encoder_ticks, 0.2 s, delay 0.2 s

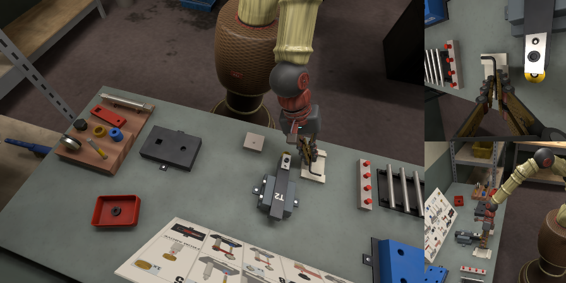R joints -26 24 29 91 56 33 150, 556 390 49, 2 51 -86, 15 -86 -50, 5. Torso joints 228. Base. Camera 952 273 630, -45 -25 -86, -46 89 -1
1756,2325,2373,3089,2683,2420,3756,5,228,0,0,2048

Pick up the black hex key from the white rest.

1740,2328,2324,3052,2469,2503,3627,0,228,0,0,2048
